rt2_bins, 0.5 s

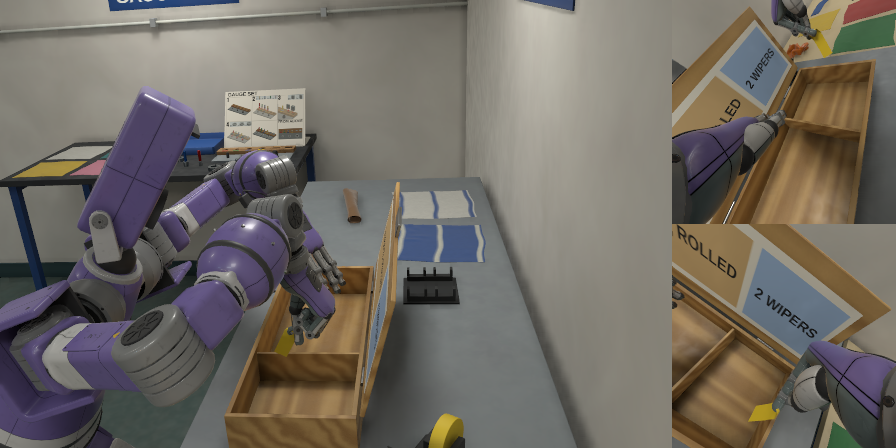R 436 -72 1073, -42 0 -91, 91 0 -42, 0, tips 7 54 120, 20 34 118, 6 47 63, -10 43 55. L 392 217 1043, -16 13 -98, -75 63 21, 30, tips 55 -104 74, 27 -143 97, 5 -153 102, -18 -145 97. Base. Camera 622 -960 1628, -11 92 -37, 99 9 -6

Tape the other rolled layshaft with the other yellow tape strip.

0 128 128 128 128 128 128 255 128 128 128 128 128 128 128 128 128 128 128 128 128 128 128 128 128 128 177 128 128 128 128 128 128 128 128 128 128 128 128 123 169 129
